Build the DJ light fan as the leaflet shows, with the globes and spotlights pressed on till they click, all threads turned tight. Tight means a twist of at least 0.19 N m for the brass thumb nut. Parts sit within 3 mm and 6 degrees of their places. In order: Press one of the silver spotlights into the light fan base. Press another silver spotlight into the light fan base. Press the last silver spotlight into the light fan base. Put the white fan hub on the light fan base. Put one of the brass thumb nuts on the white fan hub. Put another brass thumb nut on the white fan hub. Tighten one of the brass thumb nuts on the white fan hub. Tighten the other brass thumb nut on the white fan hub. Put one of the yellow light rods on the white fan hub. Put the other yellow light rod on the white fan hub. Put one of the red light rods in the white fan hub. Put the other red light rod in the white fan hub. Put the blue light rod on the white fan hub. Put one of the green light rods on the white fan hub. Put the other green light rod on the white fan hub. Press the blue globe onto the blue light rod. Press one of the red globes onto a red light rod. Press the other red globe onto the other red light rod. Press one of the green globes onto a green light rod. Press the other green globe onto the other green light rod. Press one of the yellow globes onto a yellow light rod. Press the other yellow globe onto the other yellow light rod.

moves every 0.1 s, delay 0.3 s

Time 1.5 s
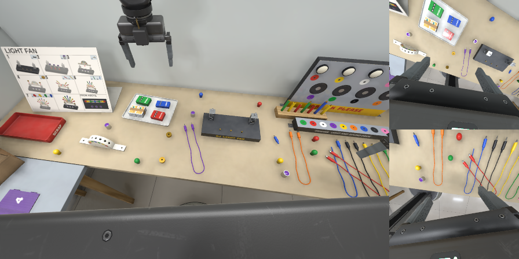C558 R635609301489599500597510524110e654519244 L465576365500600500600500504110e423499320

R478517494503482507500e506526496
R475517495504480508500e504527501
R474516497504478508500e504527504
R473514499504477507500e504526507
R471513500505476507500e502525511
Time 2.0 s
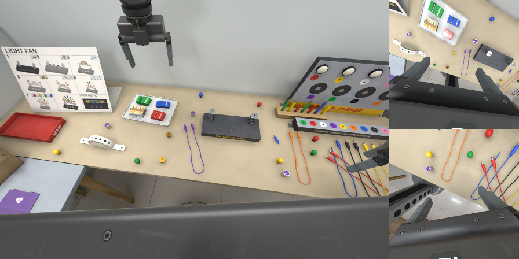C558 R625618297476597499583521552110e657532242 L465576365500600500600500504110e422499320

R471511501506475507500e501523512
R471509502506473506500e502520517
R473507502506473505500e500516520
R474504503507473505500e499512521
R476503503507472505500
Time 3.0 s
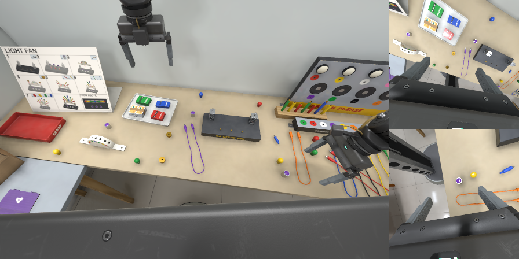C558 R598627299463592487498513599110e657550259 L465576365500600500600500504110e423499320

R494493502507472499500e495487523 Le500499499
R498494502505477498500e494486519
R501495501504480498500e494489515
R502494501504482498500e496488512
R503494501503484498500e496489511
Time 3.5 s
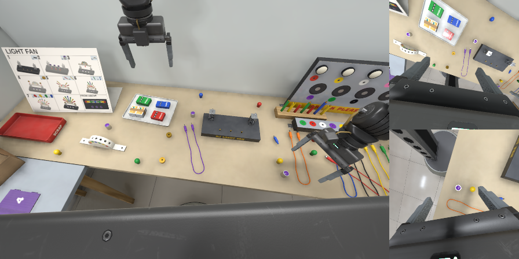C558 R594626300470594482454502589110e655546270 L465577365500600500600500504110e423499320

R504494501502486498500e496487510
R504496500502488498500e498489506
R504496500502489498500e498490505
R504496500501491498500e498492505
R503496500501494499500e499493502
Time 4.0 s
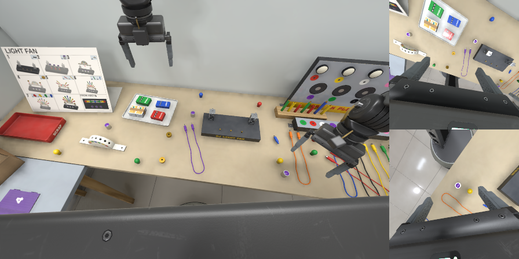C558 R595623300479596480429500571110e653539275 L465576365500600500600500504110e423499320

R502498500501496499500
R501499500
hold
hold
R498498500500500500460 L496494500500500500460
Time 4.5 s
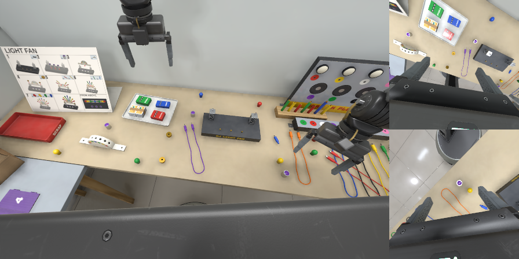C558 R597621300484597480421500561110e652536277 L465576365500600500600500504110e423499320

R496499499500500500460 L491490500500500500460e498488492
R493508498500500500460 L480496501500500500460e489490492
R490521498500500500460 L469507502500500500460
R488534499500500500460 L459520502500500500460
R487542499500500500460e492523520 L454529502500500500465
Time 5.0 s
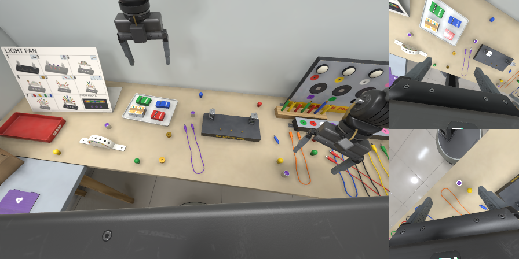C558 R596621300484597480421500561098e651536278 L462574365500600500600500504088e421496318

R490544499500500500473e494528517 L454534501
R494541499e495527511 L456534499e479510501
R498531499e497522506 L457536497e465523498
R500520498 L458536495501502499500e458532497
R499509500 L458538496503512495500e454530491
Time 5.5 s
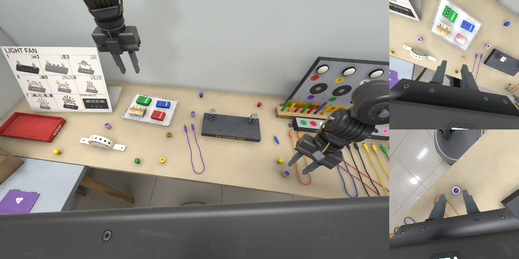C558 R591641299484596479421501561035e648547287 L440587366500600500600500504035e404503317

L460539496505522491500e452528484
L462540495507529489500e449533479
L465540494509531490500e451538476
L467540494511531490500e455538473
R501500500 L467541493512531490500e461536472
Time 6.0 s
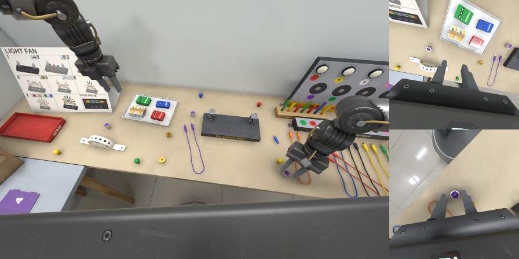C558 R590648299484597479421500561035e647551288 L416610364512599504596490476035e378519311

L468542493514531491500e466540472
L470543493515530492500
L475545492516528492500
L483544494516526493500
L492535497513520495500e494529490
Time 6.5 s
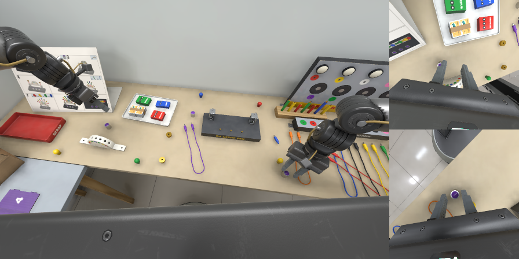C558 R590648299484597479421500561035e647551288 L401630361531594513570486430035e359540297

L499523499509513497500
L501512500505507499500
hold
hold
hold
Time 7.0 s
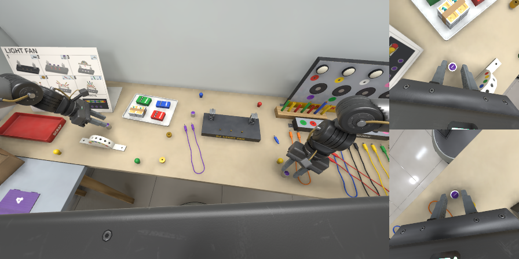C558 R590648299484597479421500561035e647551288 L394648359546587518539499408035e355552293

hold
R500505500 L500505500
R500511501 L500511500500499499500
R500515501 L500515500
R500515500 L500514500
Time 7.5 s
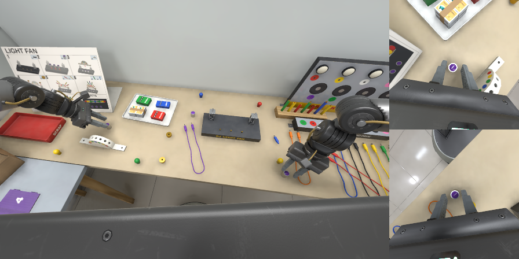C558 R590649299484597479421500561035e647551289 L395649359546587519538500407035e355552293

R500510500 L500510500
R500505499501500500465 L500506500501500500465
R500503499
L500501499
L500501500
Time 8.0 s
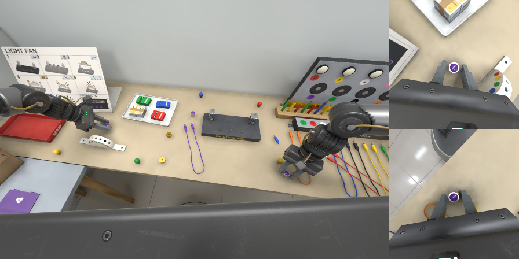C558 R590655300484597480421500561035e646554290 L394655359547586519538500408035e356556294

hold
hold
R500498501
R499490502
R496479504
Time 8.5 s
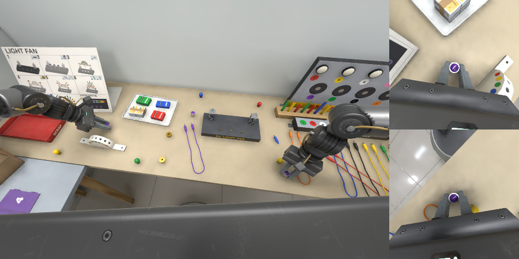C558 R590656299484597480421500561022e646555290 L394655359547586520538500408021e356557294

R489467511
R482460519
R477459526
R473462532499499500500e479476531 L500501500
R470467536e473476535
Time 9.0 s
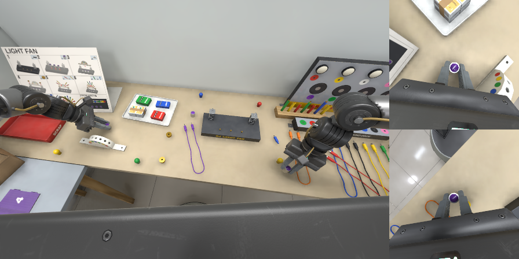C557 R586643304484597481421499561022e645549292 L394655359547586520539500408021e356557294

R467473539
R466481541
R466489542
R466500544
R468512543
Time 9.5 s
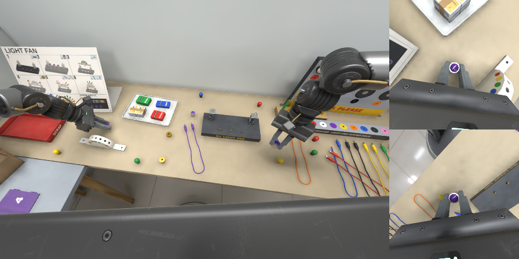C558 R570627323484597479420500561022e631538310 L394655359547586520538500408021e356556294

R473524538e461511528
R478532531
R487530520
R495524509
R500513503
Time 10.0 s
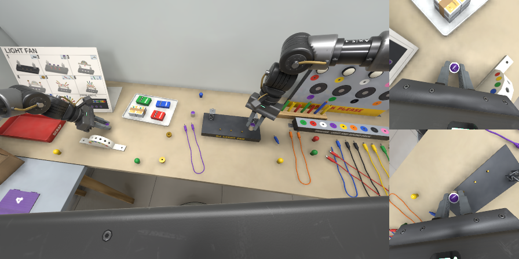C558 R554634344484596479420500561022e611542326 L395655359547586520538500408021e356556294

hold
hold
R500500500
hold
hold
hold
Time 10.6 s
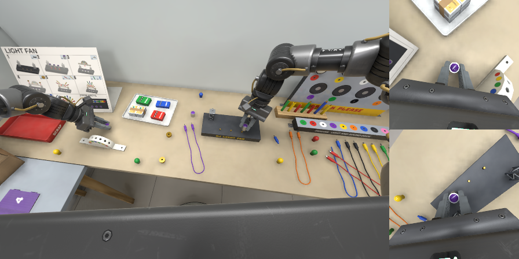C558 R553641347484597480421500561022e608546328 L394655359547586520538500408021e356557294

R499506500
R499511500
R499512500
R499510500
R500509500
R500507500
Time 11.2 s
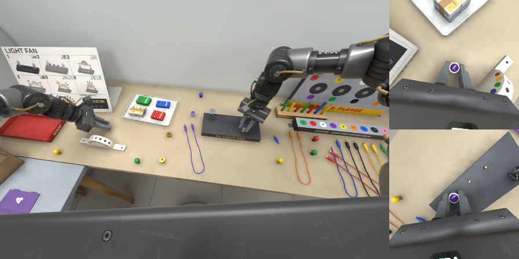C558 R553644347484597479420500561022e607548328 L394655359547586520538500408021e356556294

R500506500
R500508500
R500512500
R500515500
R500517500
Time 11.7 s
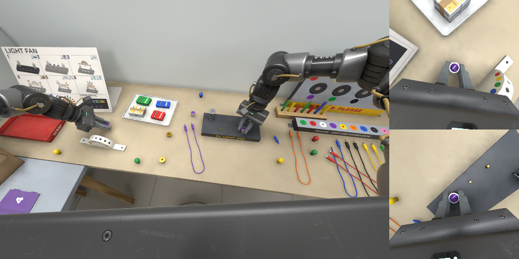C557 R553647347484597480421500561022e607550329 L395655359547586520539500408021e356557294

R500516500
R500517499
R500515500
R500509500
R500503500
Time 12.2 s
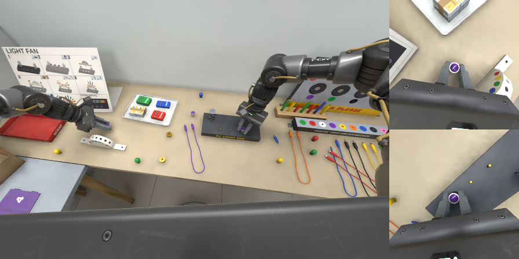C557 R553649348484597480421500561022e607552330 L395655360547586520539501408021e357557295

R500501500
hold
hold
R499501500500500500513
R500500500
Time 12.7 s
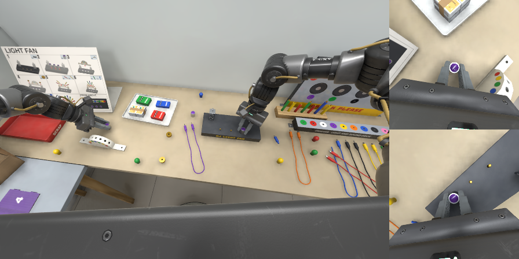C557 R553649347484597480421500561022e607551329 L394655359547586520538500408021e356556294

hold
R500499500
R499491500
R500481500500499500500
R500467500502494501500e505476497
R499456501505488502500e508468495
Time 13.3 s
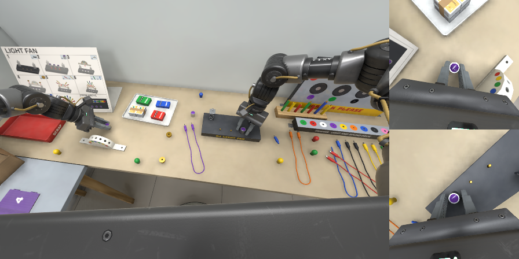C558 R553647347484597480421500561035e607551328 L394655359547586520538500408021e356556294

R493451501508484503500e506465494
R485451500509481504500e502466495
R473456501509480503500e490469501
R463465504509480502500e478474507
R455477509509480502500
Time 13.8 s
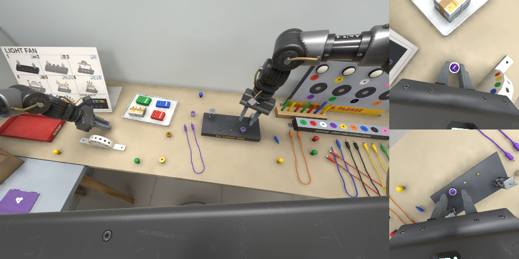C558 R550625347484598487409491541035e610535326 L394655359547586520539500408021e356556294

R450488514509479502500
R449499519509479501500
R451507523509480501500
R455514526510480501500
R458521528510480501500
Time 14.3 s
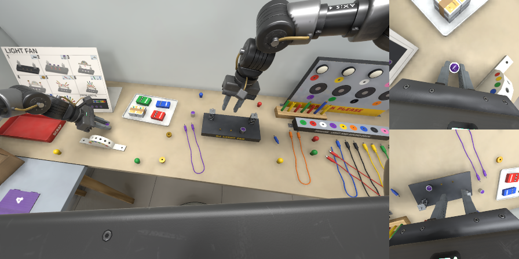C558 R526614352484599497401484502035e592527332 L394655359547586520538500408021e356557294

R462527530510480500500e456514509
R467532531510480499500
R472537530511480499500
R477542527511480498500
R485543522510482498500
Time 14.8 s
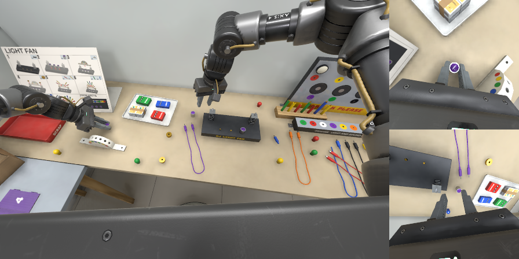C558 R505626367483598508408487463035e568533338 L395655359547586520538500408021e356557294

R491541516509484498500
R496532509507488498500
R499522504504492499500
R501511501502496500500
hold
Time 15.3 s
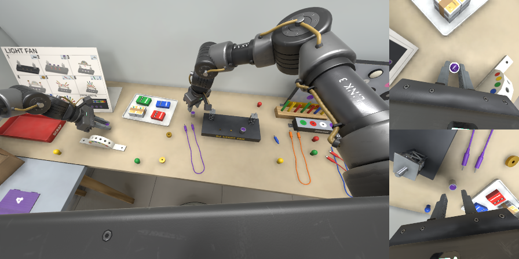C558 R497646377483597518424499435035e555547339 L395655359547586520538500408021e356557294

R501501501
hold
hold
hold
R500506500500501500500
R499511500
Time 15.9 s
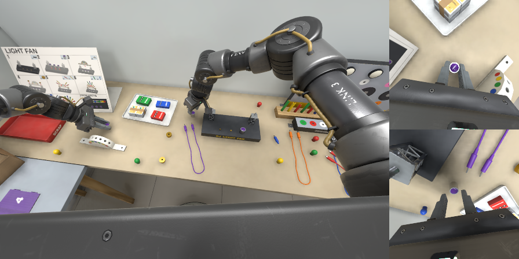C558 R497649378482597519426500432035e555549339 L394655359547586520538500408021e356557294

R499515500
R499514501
R500511500
R500505500501500500466
R500503500
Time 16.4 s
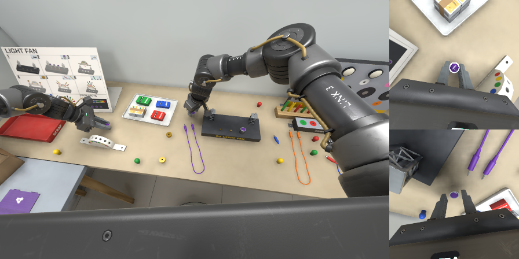C558 R496654378483597519426500433035e553553339 L394655359547586520538500408021e356557294

hold
hold
R500501500
hold
hold
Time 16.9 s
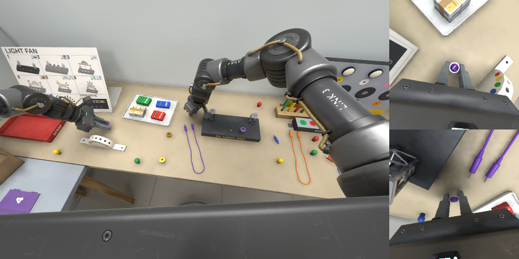C558 R496656378482596520426500433021e553554339 L394655359547586520538500408021e356557294

hold
R500491500 L500491500
R500479500 L502480500
R502464499 L511466500
R505454496e509461500 L522459499
R509448494e513458499 L534458499
R514449492 L542463499
R523455489 L546470499e508484510
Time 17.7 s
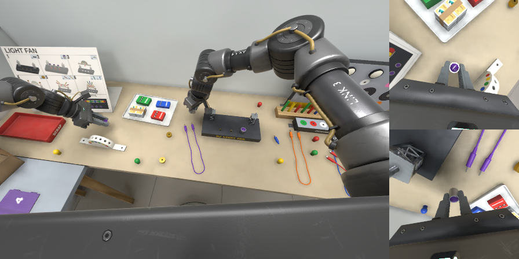C558 R497642377483596520426501433021e557543339 L399643359547586520539500408021e354550291

R532461486 L550473499
R541475483499500500500 L551477498
R548489481 L553479498
R551502481 L554482498e522491524
R550511482 L554485498499501500500e526489527
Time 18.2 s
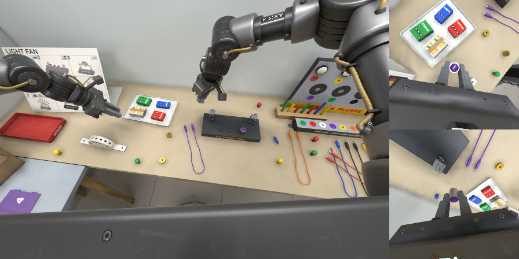C558 R511621370483596520426501433021e574526336 L423627358546586520539500408021e358543297

R549519483 L554486498e528490527
R546522484 L555487498e530492527
R544526485 L555490496e533495527
R540525488 L556491496e536494527
R531522491e529522489 L555494496
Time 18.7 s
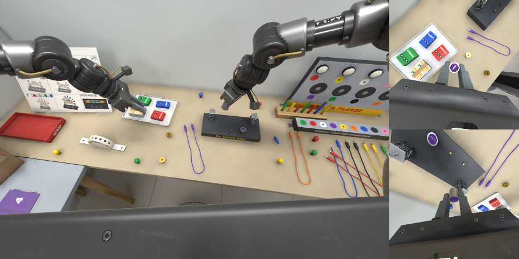C558 R537626361483597519426500433021e599528330 L452618357546587519538500407021e372537310

R520515493e520519492 L556495497
R510508497 L555497497
L554499496
L555503495
L556506495e553505517
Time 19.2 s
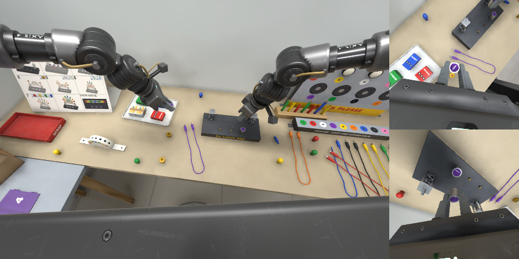C558 R551636356482596519426500433021e612537325 L482616355546587519538500407021e393535324

L555509495e554506514
L554513495e553511511
L550520495e548516507
L546527495
L536535496
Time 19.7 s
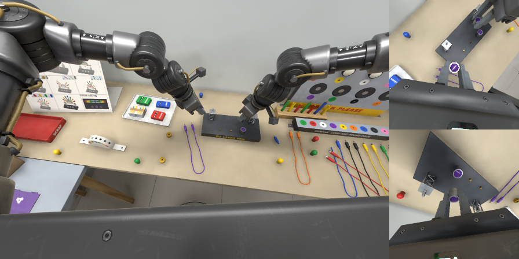C558 R551637357483597519426500433021e612537325 L511620353546587518538499407021e421539333

L525539497
L513535498
L504525499
L499512500e504507499
hold
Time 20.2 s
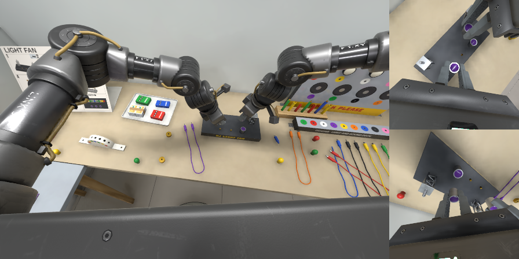C558 R551635357483597519426500433021e612536325 L529636351546587518538499407021e439552333

L500500500
hold
hold
hold
hold
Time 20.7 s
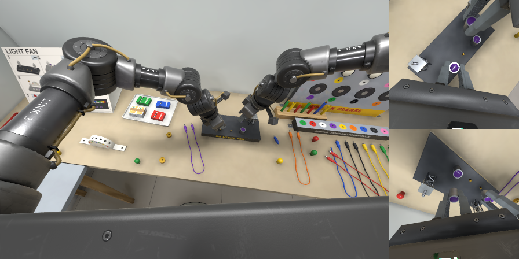C558 R551637357483597519426500433021e612537325 L529641351547586519538500407021e440555333

L500505500
L500510501501500501500
L501511500
L500509500
L499508500
L499507500
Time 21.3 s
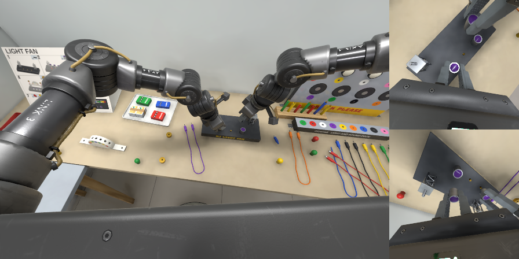C558 R551637357483597519426500433021e612537325 L529643351546587519538501407021e441558333

L500507500
L500508500
L500512500
L500515500
L499517500
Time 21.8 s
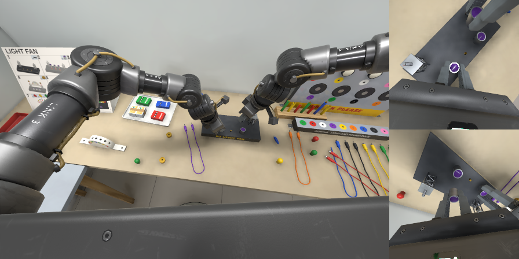C557 R551637357483597520426500433021e612537325 L529647351546586520538501407021e441560333

L499520500
L499516500
L499515500
L499509500
L499503500e505495501
